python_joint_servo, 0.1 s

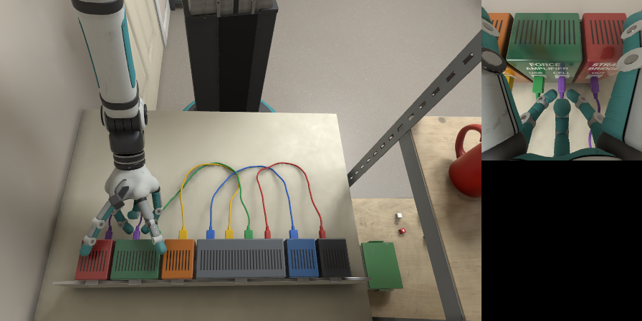R joints 41 66 103 -38 -35 153, 574 -327 62, 68 -12 -72, -68 -48 -56, 92, tips 0 -124 123, 112 -36 129, 10 13 147, 13 -17 93, -15 -5 146. Torso joints 897. Base. Camera 768 -174 756, -41 13 -90, 19 98 6
arm.servo_j([0.715, 1.148, 1.806, -0.665, -0.614, 2.679])
arm.gripper.move(0.092)
arm.move_thumb(0.000, -0.124, 0.123)
arm.move_index(0.112, -0.036, 0.129)
arm.move_middle(0.010, 0.013, 0.147)
arm.move_ring(0.013, -0.017, 0.093)
arm.move_little(-0.015, -0.005, 0.146)
torso.move(0.897)
base.move(0.000, 0.000, 0.000)

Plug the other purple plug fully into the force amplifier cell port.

arm.servo_j([0.719, 1.121, 1.834, -0.669, -0.615, 2.678])
arm.move_thumb(0.000, -0.124, 0.122)
arm.move_middle(0.009, 0.013, 0.147)
